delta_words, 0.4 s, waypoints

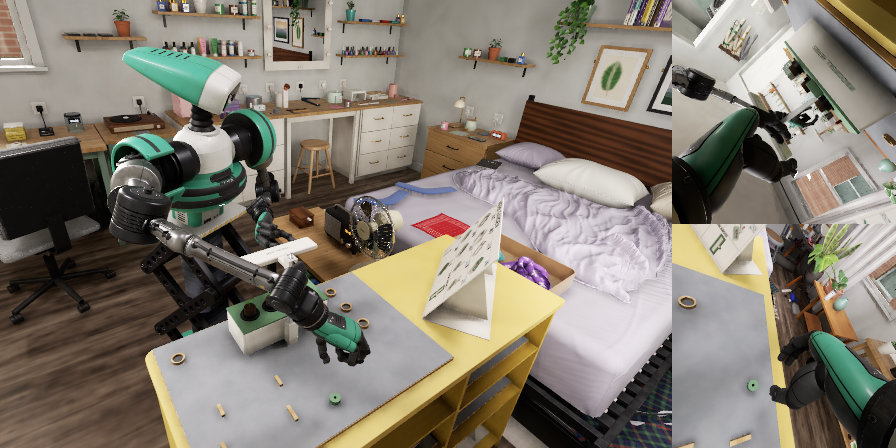R 45 629 570, 1 100 2, 100 -1 8, 39, tips 15 19 124, 23 74 125, 7 74 125, -10 40 66, -22 39 60. L -106 586 939, 86 0 -51, 51 0 86, 30, tips 15 -24 124, 23 -70 125, 6 -70 126, -10 -40 66, -21 -39 60. Base. Camera 1583, 3 48 88, 100 -6 0

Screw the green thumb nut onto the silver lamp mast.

R left 2 down 112 away 1 tipnear 1 cw 14 tipleft 1t500501500i500500501m500499500r500500500l501499499 L right 0 close 1t500500500i500500500m500500500r500500499l500500499 B500500500
